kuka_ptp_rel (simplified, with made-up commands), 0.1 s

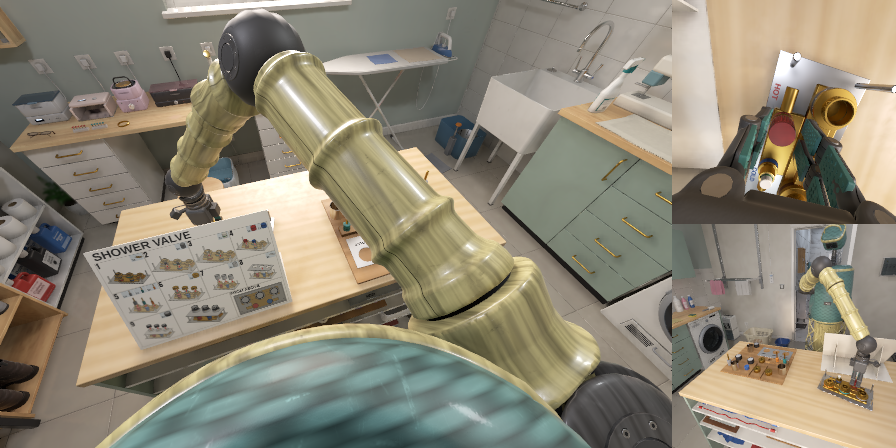R joints 114 -19 30 76 -31 -43 154, 752 230 926, 0 -1 -100, 98 -19 0, 41. Torso joints 772. Base. Head -16 50. Camera 124 -21 1615, 61 -17 -77, -27 -96 0

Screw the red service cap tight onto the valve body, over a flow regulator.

PTP_REL {A1 -0.68, A2 1.41, A3 1.92, A4 0.41, A5 -3.91, A6 -0.56, A7 -8.63}
SET_torso({t1 -1.1})
